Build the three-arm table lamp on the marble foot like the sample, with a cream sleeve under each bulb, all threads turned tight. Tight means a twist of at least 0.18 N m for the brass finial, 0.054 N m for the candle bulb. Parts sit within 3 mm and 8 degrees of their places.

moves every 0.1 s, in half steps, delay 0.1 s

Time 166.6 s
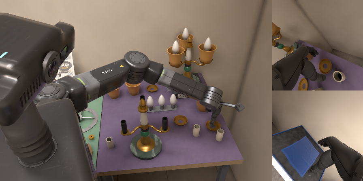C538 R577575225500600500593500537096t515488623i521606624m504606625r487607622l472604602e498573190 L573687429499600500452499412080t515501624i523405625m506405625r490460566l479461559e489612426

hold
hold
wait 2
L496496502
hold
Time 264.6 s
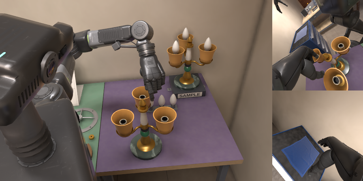C538 R577575225500600500593499537096t515488623i521606624m504606625r487607622l472604602e498573191 L505633416501600499470501595032t515485624i515420626m506456575r490459566l479461559e427597449

L554542580502462500500t501496499i501508499m500500498r500500498l500500499
L547552584500460500500t500499500i500502500m500500499r500501500l500500501
L541558585500462500500i500499500m500500501l500500501
L539562585502462500500m500500501r500500501e514508501
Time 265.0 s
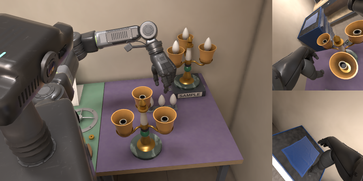C538 R577575225500600500593499537096t515488623i521606624m504606625r487607622l472604602e498573190 L516642432500600499446501584028t515484624i515425625m506456573r490460565l479461559e430600449

L539564585502464498500e518508500
L539564585502464498500e526508501
L539564583500464500500
L539562583500462500500
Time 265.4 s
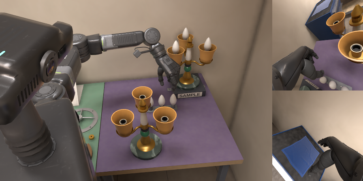C538 R577575225500600500593499537096t515488623i521606624m504606625r487607622l472604602e498573190 L524654449500600500426500568030t515484624i515423625m506456574r490460566l479461560e436601449

L534562576502466500500
L529562565502470500500
L520554542502480498500
L510542521
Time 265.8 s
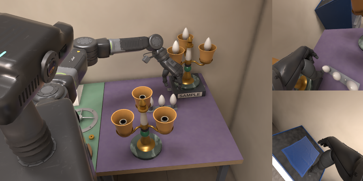C538 R577575226500600500593500537096t515488623i521606624m504606625r487607622l472604602e498573190 L531667464499600499413500549030t515484624i515423625m506456574r490460566l479461560e443606449

L502522504
L498508500500500500500
hold
hold
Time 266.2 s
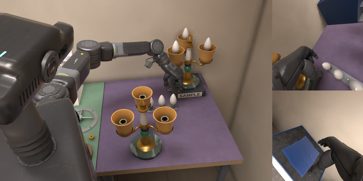C538 R577575225500600500593500537096t515488623i521606624m504606625r487607622l472604602e498573190 L532671465500600500412500548030t515484624i515423625m506456574r490460566l479461560e444607448

hold
hold
hold
L498498498
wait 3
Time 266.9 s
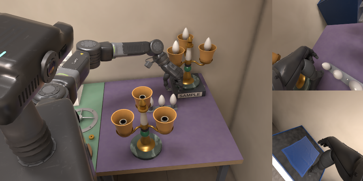C538 R577575225500600500593500537096t515488623i521606624m504606625r487607622l472604602e498573190 L532671465500600500412500548030t515484624i515423625m506456574r490460566l479461560e443607448

L498512498
L498526496
L498540496
L498546498
L498546500
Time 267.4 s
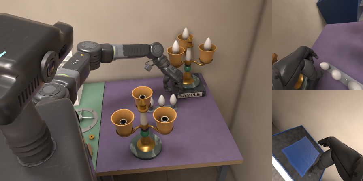C538 R577575225500600500593500537096t515488623i521606624m504606625r487607622l472604602e498573190 L531677464500600500412500548030t515484624i515423625m506456574r490460566l479461560e444610448

L500540500
L500528500
L500518500
hold
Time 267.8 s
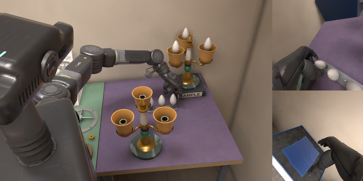C538 R577575226500600500593500537096t515488623i521606624m504606625r487607622l472604602e498573190 L531684464500600500412500548030t515484624i515423625m506456574r490460566l479461560e446613447

hold
hold
Lt500494500i500506500
Lt500488500i500511500
Lt500488500i500512500
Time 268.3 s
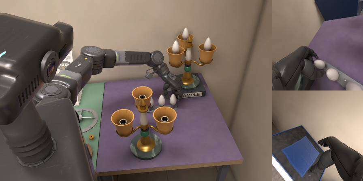C538 R577575226500600500593500537096t515488623i521606624m504606625r487607622l472604602e498573190 L531685464500600500412500548025t515481625i515426626m506456574r490460566l479461560e446613447

Lt500498500i500503500
Lt500496499i500506499m500500499r500500498l500500498
Lt500495498m500500497r500500497l501500497
Lt500495499r500500497
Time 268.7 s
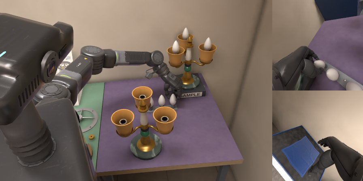C538 R577575225500600500593500537096t515488623i521606624m504606625r487607622l472604602e498573190 L531685464500600500412500548014t515474624i515433626m506457574r490460565l478461559e446613447

Lm500500497r500500497l501500497
L500488502m500500497e502488502
L500466502r500499498l500499498
L498442496500502500500m500500498
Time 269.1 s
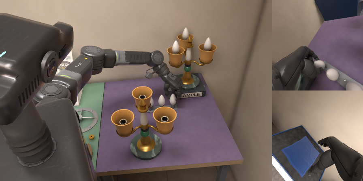C538 R577575226500600500593500537096t515488623i521606624m504606625r487607622l472604602e498573191 L531684464500600500412500548014t515474624i515434626m506456570r490460562l479461556e445611448

L494424485500508500500
L489416467500518500500t501495499i501505499
L486418444500530500500m500500499r500499499
L483424430500536500500
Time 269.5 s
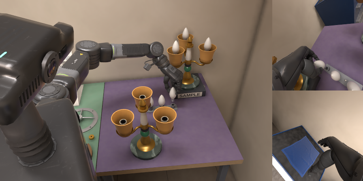C538 R577575226500600500593500537096t515488623i521606624m504606625r487607622l472604602e498573191 L530669460500600500416500555014t515474624i515434626m506456568r490459561l479460555e441606449

L482428424500540500500t500494499i500506499l500500499e484472502
L480428423498542500500t500493499i500507498m500500499r499500499
L480428423498542502500t501492499i501508498m500499498r499500498l500499498
L480428423500542502500
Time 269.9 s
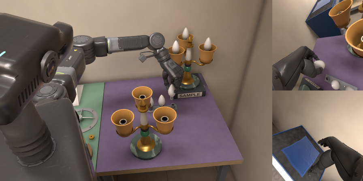C538 R577575225500600500593500537096t515488623i521606624m504606625r487607622l472604602e498573190 L526654444501600500435500576013t515474624i515434625m506456567r490458560l479460554e438601449

L482428424500542500500r500499498
L482426424498542500500m500500499
L480428423498540502500
L480428421498542502500e521474496
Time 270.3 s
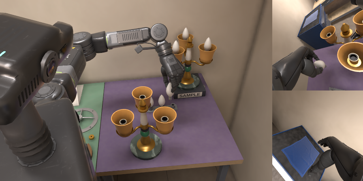C538 R577575225500600500593500537096t515488623i521606624m504606625r487607622l472604602e498573190 L522640429501600500459500591014t515474625i515435625m506455565r490458558l478459553e440598449

L482428422500542500500
L480432421500540500500
L478440419500540502500
L479456417498540502500
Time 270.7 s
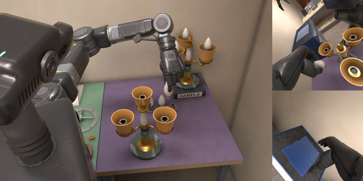C538 R577575225500600500593500537096t515488623i521606624m504606625r487607622l472604602e498573190 L518626413501600501487499599014t515474625i515435625m506456565r490458557l478459553e446593448

L479476413498540502500
L480498423498532500500
L485516448500522500500
L492520477e506502499
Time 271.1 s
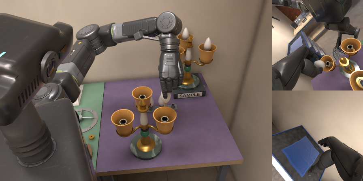C538 R577575225500600500593500537096t515488623i521606624m504606625r487607622l472604602e498573190 L514622397500600500512500599014t515474625i515435625m506456565r490458557l478459553e452592447

L497512494e500498500
L498502502498500500500
hold
hold
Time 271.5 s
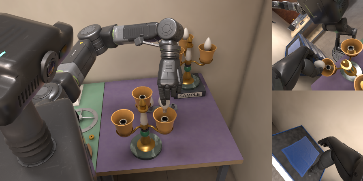C538 R577575225500600500593500537096t515488623i521606624m504606625r487607622l472604602e498573190 L514625395500600500514500599014t515474625i515435625m506456565r490458557l478459553e452592447

hold
hold
L500512500
L502528500
L500536500
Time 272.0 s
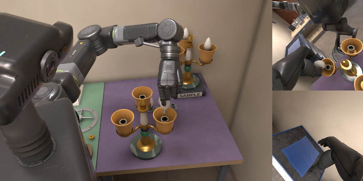C538 R577575225500600500593500537096t515488623i521606624m504606625r487607622l472604602e498573190 L514627394500600500514500599014t515474625i515435625m506456565r490458557l478459553e452593447

L500532502
L500524502
L500518502
L498512502
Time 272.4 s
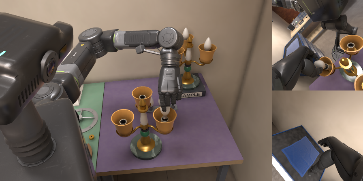C538 R577575225500600500593500537096t515488623i521606624m504606625r487607622l472604602e498573190 L514633394500600500514500599014t515474625i515435625m506456565r490458557l478459553e452595447

L498508502
L498508500
L498508500
hold
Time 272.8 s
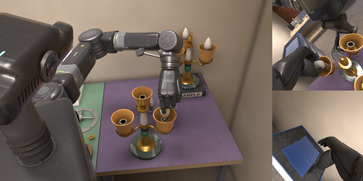C538 R577575225500600500593500537096t515488623i521606624m504606625r487607622l472604602e498573190 L514635394500600500514500599014t515474625i516435625m506456565r490458557l478459553e451596447

hold
Lt501493499m500500501r500500501
Lt500501500i500499500m500500502l500500501
Lt500505500i500495500m500500503r500501502l500501502
Lm500500503r500501502l500501502
Lt501503500i499497500r500500502l501500502
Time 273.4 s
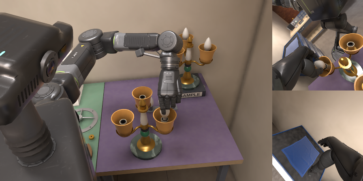C538 R577575225500600500593500537096t515488623i521606624m504606625r487607622l472604602e498573190 L514635394500600500514500599019t515478625i516431625m506456568r490459560l478460554e451596447

Lt502501500m500500502r500500502l501500502
Lr500500502
Lt501497500i500503500m500500502
Lt500493499i500507499r500500501l500500501
Lt500489499i501511499r500500501
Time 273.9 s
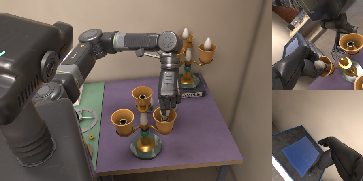C538 R577575225500600500593500537096t515488623i521606624m504606625r487607622l472604602e498573190 L514635394500600500514500599017t517476625i515433625m506456570r490458562l479460556e451596447

Lt498490498i502511498l500500501
Lt497491498m500500501
Lt496491498i502509498
Lt496490498i504509497r500500501
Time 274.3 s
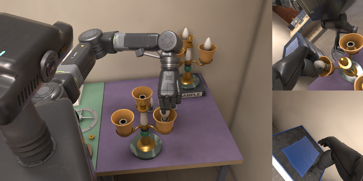C538 R577575225500600500593500537096t515488623i521606624m504606625r487607622l472604602e498573190 L514635394500600500514500599013t515474625i516435626m506456571r490458563l478460557e451596447

Lt495489498i505510497
Lt495488499i506510498
Lt495487499i504511498
Lt496486499i503511498
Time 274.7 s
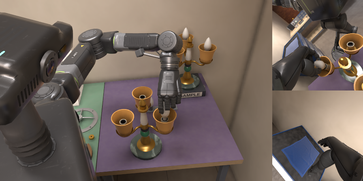C538 R577575225500600500593500537096t515488623i521606624m504606625r487607622l472604602e498573190 L514635394500600500514500599010t506472625i525438626m506456571r490458564l478460557e451596447

Li502511498m500500501l500500501
Lt496496500i504502500
Lt496499500i504499500
Lt496501500i504497500
